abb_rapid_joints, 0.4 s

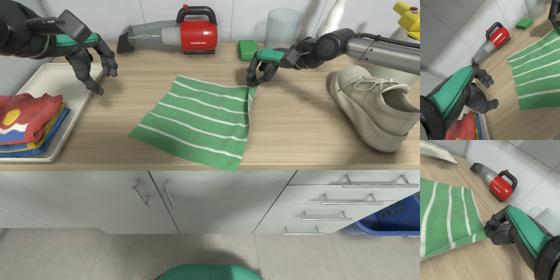R joints 93 51 -97 90 95 -30 3, 612 -126 927, 8 26 -96, 81 55 21, 0, tips 17 47 122, 23 55 125, 6 49 122, -10 43 56, -22 42 51. L joints 63 72 -45 129 59 -74 45, 489 225 1030, 13 -2 -99, -98 14 -13, 38, tips 15 -20 124, 24 -74 125, 6 -74 125, -10 -41 66, -21 -39 59. Torso joints 247. Base. Head 0 46. Camera 131 0 1291, 60 0 -80, 0 -100 0
T_ROB_R: MoveAbsJ [93.3,50.6,-97.2,89.7,94.6,-30.0,3.3], vmax, fine, tool0;
T_ROB_R: g_MoveTo 0.0;
T_ROB_R: Set_thumb [17.4,47.4,121.5];
T_ROB_R: Set_index [23.0,54.7,125.3];
T_ROB_R: Set_middle [5.9,48.7,122.3];
T_ROB_R: Set_ring [-10.1,43.3,55.7];
T_ROB_R: Set_little [-21.8,41.6,50.8];
T_ROB_L: MoveAbsJ [63.2,71.6,-45.4,128.6,58.5,-73.5,45.0], vmax, fine, tool0;
T_ROB_L: g_MoveTo 38.5;
T_ROB_L: Set_thumb [14.5,-20.3,124.3];
T_ROB_L: Set_index [23.7,-73.9,125.4];
T_ROB_L: Set_middle [6.2,-73.8,125.5];
T_ROB_L: Set_ring [-10.1,-40.5,65.6];
T_ROB_L: Set_little [-21.4,-39.2,59.2];
Set_torso [247.2];
Set_base [0.0,0.0,0.0];
Set_head [0.1,45.9];

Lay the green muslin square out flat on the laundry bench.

T_ROB_R: MoveAbsJ [89.7,46.6,-92.2,81.5,104.3,-33.2,-12.1], vmax, fine, tool0;
T_ROB_R: Set_thumb [17.7,58.1,116.4];
T_ROB_R: Set_index [21.0,44.5,121.2];
T_ROB_R: Set_middle [5.6,45.0,120.2];
T_ROB_R: Set_ring [-10.2,42.9,55.7];
T_ROB_R: Set_little [-21.3,41.4,51.0];
T_ROB_L: g_MoveTo 38.7;
T_ROB_L: Set_thumb [14.7,-20.1,124.3];
T_ROB_L: Set_middle [6.1,-73.8,125.4];
T_ROB_L: Set_ring [-10.4,-40.9,64.7];
T_ROB_L: Set_little [-21.0,-39.2,59.2];
